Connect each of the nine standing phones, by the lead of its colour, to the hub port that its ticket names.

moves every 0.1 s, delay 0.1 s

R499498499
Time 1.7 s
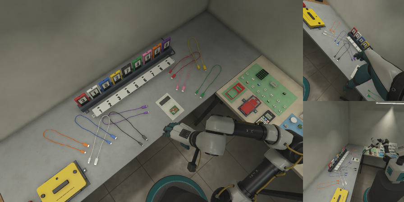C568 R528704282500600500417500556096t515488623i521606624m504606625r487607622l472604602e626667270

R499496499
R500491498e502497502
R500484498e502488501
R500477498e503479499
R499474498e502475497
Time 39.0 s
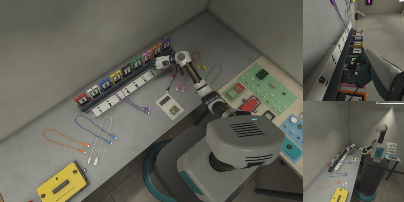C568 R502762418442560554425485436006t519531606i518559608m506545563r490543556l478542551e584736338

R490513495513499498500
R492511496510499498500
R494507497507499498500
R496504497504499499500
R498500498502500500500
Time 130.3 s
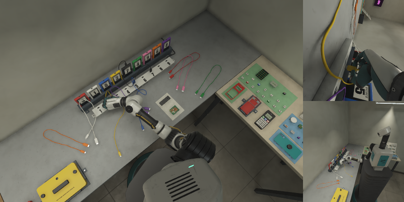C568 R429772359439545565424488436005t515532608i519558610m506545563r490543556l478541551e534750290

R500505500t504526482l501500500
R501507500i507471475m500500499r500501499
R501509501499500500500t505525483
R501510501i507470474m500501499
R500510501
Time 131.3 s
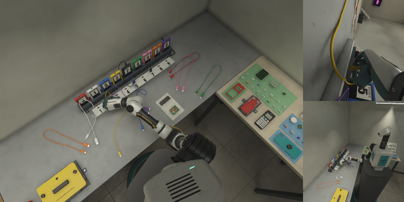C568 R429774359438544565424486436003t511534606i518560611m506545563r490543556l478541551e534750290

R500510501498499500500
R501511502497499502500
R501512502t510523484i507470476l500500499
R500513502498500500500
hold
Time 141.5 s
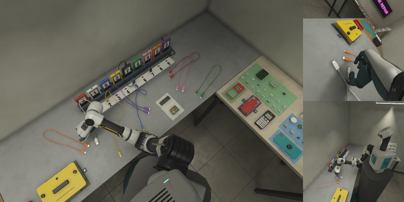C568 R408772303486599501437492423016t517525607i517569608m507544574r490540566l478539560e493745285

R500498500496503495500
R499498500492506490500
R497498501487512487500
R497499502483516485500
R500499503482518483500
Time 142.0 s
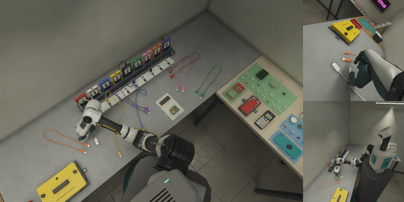C568 R408771303498600491429492430016t517525607i517569608m507544574r490540566l478539560e490743288

R505499503481518483500
R512504501482515483500
R516510500484510484500
R512516499489507489500
R505518499495505495500
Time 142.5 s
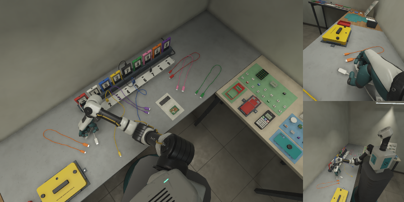C568 R412774303520588457411498454016t517525607i517569608m507544574r490540566l478539560e490740297

R502512498
hold
R500499499500500500500
hold
hold
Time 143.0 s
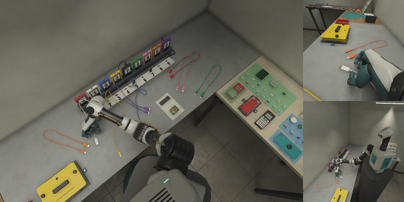C568 R413779303522585452409500458016t517525607i517569608m507544574r490540566l478539560e491740297

R501498499
R502501497
R503506493
R505510489
R505512487
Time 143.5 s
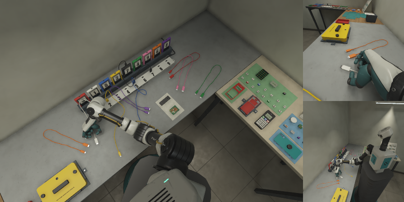C568 R414781301523585452409500458016t517525607i517569608m507544574r490540566l478539560e492741296

R505512488
R504510491
R503507494
R502505496500501500500
R501503498
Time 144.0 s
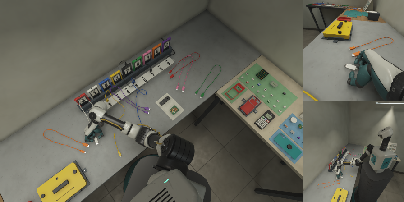C568 R416787297522585452409500458016t517525607i517569608m507544574r490540566l478539560e494743292

hold
hold
hold
Rt500505500i501495500
hold
hold
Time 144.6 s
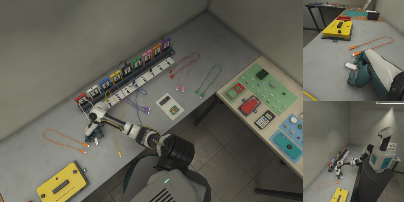C568 R416787297522585452409500458013t518527606i517566608m507544574r490540566l478539560e495743292

Ri500495500
Ri500495500
Rt499497500
Ri500495500
Rt500501499i500499499
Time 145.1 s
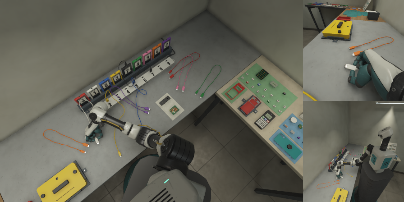C568 R416787297522585452409500459008t518529606i518560608m507544574r490540566l478539560e495744292

Rt500506499i501496498m500500498r500500498l501500498
Rt500510497i501494496m500500497r500500497
Rm500500497l501500497
R500499498i501493497m500500497r500500497
Rt500508497i501492497m500500497r500500497l501500497
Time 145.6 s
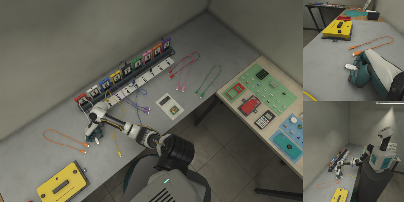C568 R416787297522585452409500458005t518531606i518559607m507544571r490540563l479539557e495744292

Rt501509496i502491496m500500497
R500498499i502490495m500500497r500500497l500500498
R500497499m500500497l500500498
R500493499t500508496i501491496m500500497r500500497l500500498
R499487500t500505497i501494497m500500497l500501498
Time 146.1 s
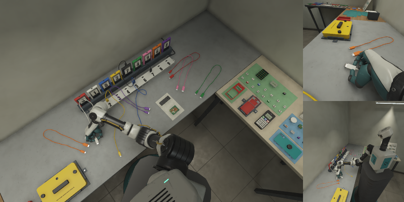C568 R416787297522585452409500459005t518532607i518560608m507544567r491540559l479539554e495744292

R499483503t499504498i501495498m500500497r499501498
R497481507m500501498l500501499
R496482509l500501499
R496485508i501494497r500502499
R498490505
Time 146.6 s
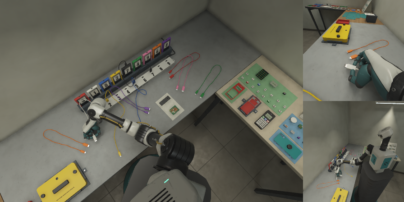C568 R414778301522585452409500458005t518532607i518560609m507545563r490541557l478541552e493741296

hold
hold
R500498499
hold
R500498500501500501500
R501494508503499502500
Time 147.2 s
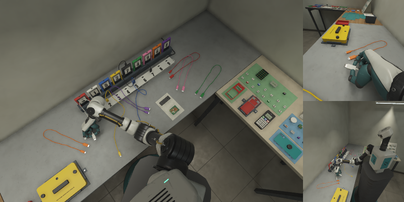C568 R414778302522585452409500458005t518532607i518560609m507545563r490542556l478541551e492741296

R502489518506498504500
R502485527510496509500
R503484530513493513500
R503485522514491517500
R502487512514490519500
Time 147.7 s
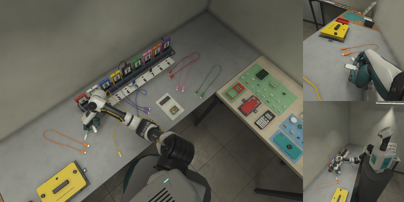C568 R414772314512594467413494451005t518532607i518560609m507545563r490542556l478541551e495739302

R501487505513490518500
R501485503511491516500
R502487502509493513500
R502491501507496510500
R501495499503498505500
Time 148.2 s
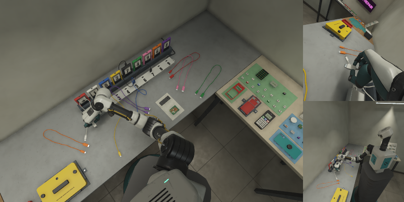C568 R414766318487598487425482436005t518532607i518560609m507545563r490542556l478541551e503741305

R500497499501499502500
hold
hold
hold
B502504495
Rt501503498 B508515481
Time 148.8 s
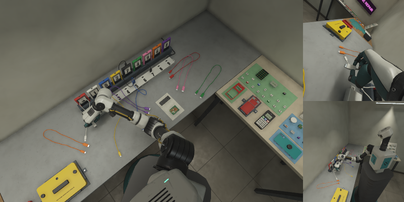C568 R414766318484598489427481435005t518532607i518560609m507545563r490542556l478541551e505741305

B516527466
B520534458
B518531462
B510519477
B505510487
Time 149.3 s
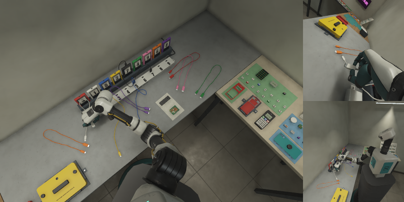C568 R412766318483598491419481444005t519532607i518560608m507545563r490542556l478541551e502741295

B506514481
B511526467
B514534458
B514533462
B509521477
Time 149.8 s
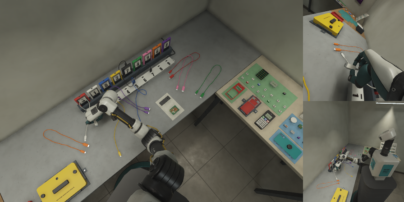C568 R415766320482598493413480454005t519532607i518560608m507545563r490542556l478541551e500741287

R502500503
hold
hold
hold
hold
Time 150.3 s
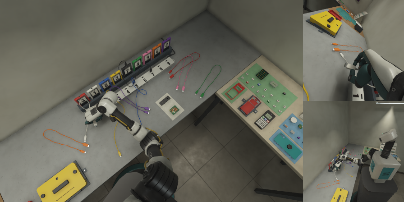C568 R416766321482598493412480456005t519532607i518560608m507545563r490542556l478541551e500741284

hold
hold
hold
hold
hold
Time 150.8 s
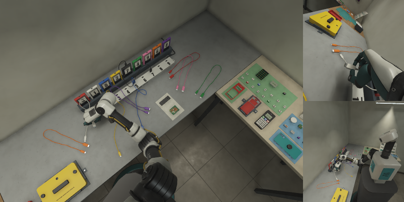C568 R414766319482598493412481456005t519532607i518560608m507545563r490542556l478541551e499741283

hold
hold
R499499503506499504500
R501501511513499509500
R503500517520498514500
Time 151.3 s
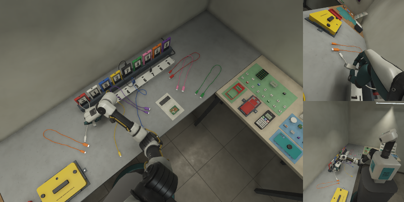C568 R414766321478598498413480454005t519532607i518560608m507545563r490542556l478541551e500741283

R503497519525497518500
R504494517527497518500
R505491514528497517500t499504498
R504490513530497516500t499503498
R503493516530498514500
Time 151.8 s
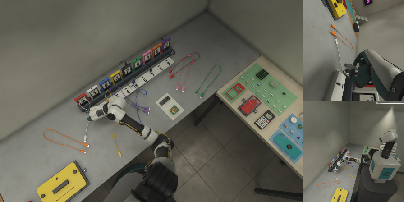C568 R415764332450578538423480440005t519532607i518560608m507545563r490542556l478541551e515742281

R501503525528501511500t500504498
R499511532524505508500t500503499
R498515529517506505500t500504498
R498513521510505503500t500505498i501493496
R499507510505503501500t500504498i501494497
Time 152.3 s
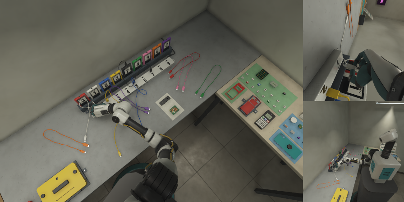C568 R415767348443547568421494438005t518532607i518560608m507545563r490542556l478541551e519744277

R499502502t500503498
R500499499
hold
Rt499503498
hold
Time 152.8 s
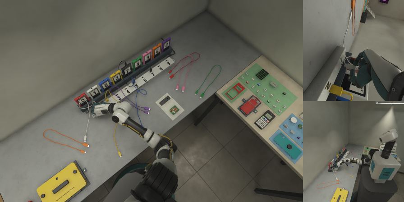C568 R415768349444546569421495439005t519532607i518560608m507545563r490542556l478541551e518744277

R498501499501498499500
R496505499504496498500
R496506500504496498500
R498505499502497498500
R499502499
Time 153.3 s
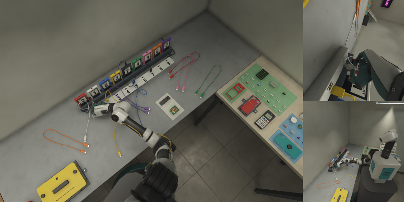C568 R414770349442545568423499436005t518532607i518560608m507545563r490542556l478541551e517744277

R500502499
R500502499
hold
hold
Rt500504498i501493496
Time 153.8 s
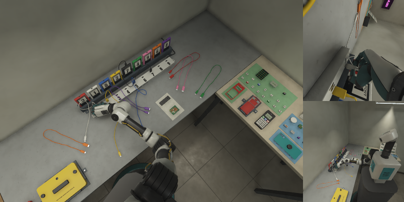C568 R414771349442545568424499435005t518532607i518560608m507545563r490542556l478541551e516744278

Rt500505498i501492496
Rt501506497i502491495
Rt501507497i502490495
R499500499t501511495i502487493
R499501499500500501500t502519489i504481487m500500501
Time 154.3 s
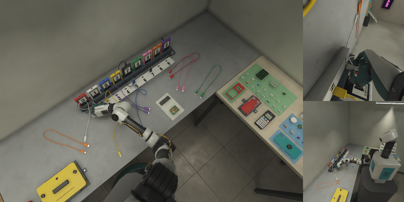C568 R414771349442545568424499435005t518532607i518560608m507545563r490542556l478541551e516744278

R500502500498500503500t503525484i506476482
R501504500497500504500i506476481m500500499
R500505500496500504500t504526483i506475481m500500499
R500507499496500505500
R501509500496500505500
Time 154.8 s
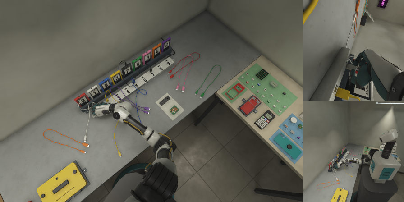C568 R414772349439544566424492435005t517532607i518560608m507545563r490542556l478541551e517743279

R501509500497500503500
R500508500
R500508499499500500500t506524485i507474479r500501499l500501499
hold
R500508499
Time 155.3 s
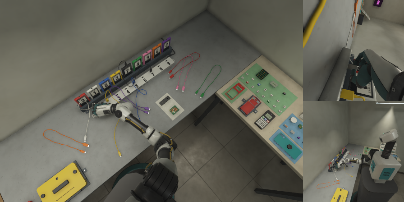C568 R414774349437543565424486436003t515534605i518560609m507545563r490543556l478542551e518743280

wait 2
R500503499t503512494i503485491
R500499499500500500500t501500500i500499500
R500499499t500498500i500502500
Rt499495501i498504500
Rt499491500i498509499m500499503r500499502l500499501
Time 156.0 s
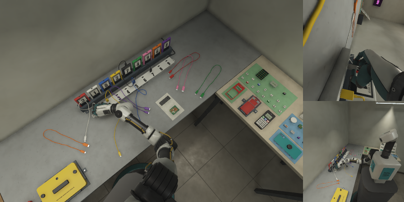C568 R414774349437543565424486436005t515534605i518562609m507545563r490543556l478542551e519743280

R499497498t501492500m500500506r500496504l501497503
R501496497t502496500m500500506r500499505l500498504
R504495494i500500499m500500506r500499503l501498506
R509492490m500499505r500501505
R514489485m500499504l501500504
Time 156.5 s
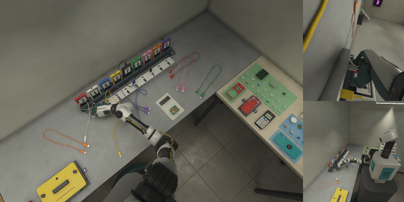C568 R415773348437543565424486436017t517525606i517570608m507544570r490541561l478539556e522743279

R516487482l500500502
R515487483r500500502l500500502
R509491489m500500501
hold
Rr500499501
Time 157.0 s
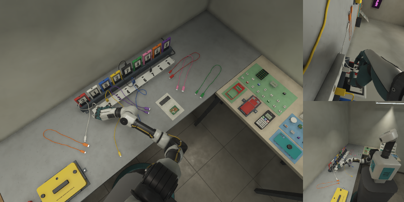C568 R422768341437543565424486436016t517525606i517569608m507543574r490541565l479539559e532741277

hold
R499499499
hold
hold
R499499498
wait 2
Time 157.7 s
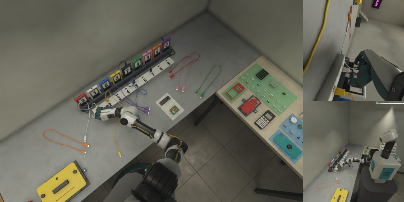C568 R422768341437543565424486436016t517525606i517569608m507543574r490540566l479539560e532741277

hold
R492494489496498501500t501505500i501495500
R485490478491497501500
R476488468483497498500i500495500
R472489465476497495500t500502500i500498500
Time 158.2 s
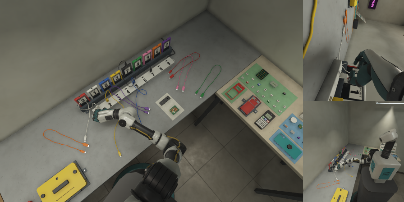C568 R418767335435548559426480435010t518529606i518565608m507543574r490540566l479539560e530742275

R473493470472500491500i500499500
R477498479471504487500t499498500i500498500
R480501484472507485500t500503498i501493497m500500498r500500498l500500498
R482502486472508484500t500501499i500498499m499500500r499500500l501500500
R484501486473510483500t500501501i500502501r500500501
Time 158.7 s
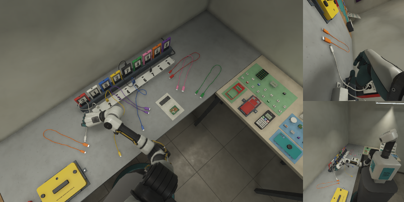C568 R406767321450582529418467453005t517531605i518560606m507543573r490540565l479539559e510748270

R484501487474511482500i499504502l500500501
R485503487476512482500
R486506488477514482500
R490511488481514482500
R492516490485514483500
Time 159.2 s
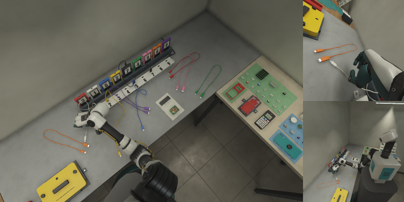C568 R400770314483598495403482486007t517531607i518563608m506543574r490540566l479539560e488746268

R495520493492512486500
R498520495497509490500
R500512497500504495500
hold
R501499499501500500500
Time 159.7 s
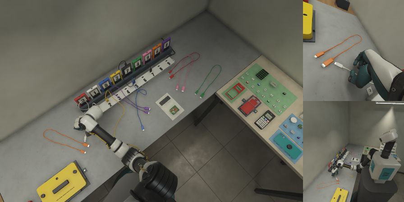C568 R399779311500599485400500502007t517531607i518563608m506543574r490540566l479539560e478744264

hold
hold
R500503495
R500509490
R501512487
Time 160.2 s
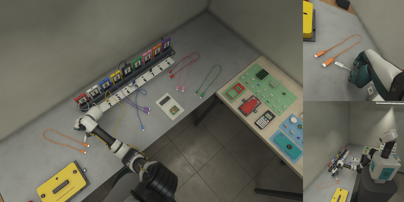C568 R399781310499599486400500503007t517531607i518563608m506543574r490540566l479539560e478745264

R501512486
R500511488501499500500
R500510491
R500507495
R500504497
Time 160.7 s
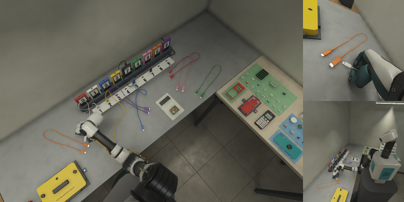C568 R399787305500599486400500502007t517531607i518563608m506543574r490540566l479539560e479746258

hold
hold
Rt500505500i500495500
hold
hold
Ri500495500
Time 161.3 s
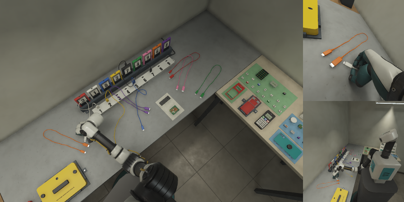C568 R399788305499599487400500502001t517535606i518559608m506543574r490540566l479539560e479747258

Ri500495500
Rt500498500i500495500
R501500499t500496500i500495500
Rt501503498i501496498r500500499
Rt502514493i503488492m500501498r500500497l500501498
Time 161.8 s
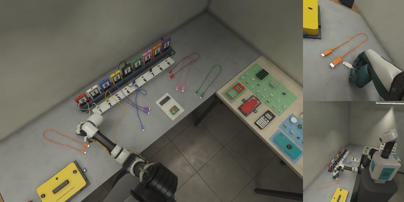C568 R399788305499599486400500502000t517534606i519554608m506543574r490540566l479539560e479747258

Rt503523486i504481485m501500497l501500497
Rt503523485i505481485r500500497l501501497
Rt503519488i504483488m500500497r500500497l501501497
Rt502515491i503486491m500500497
Rt501511494i502489494m500500497r500500497l500500498
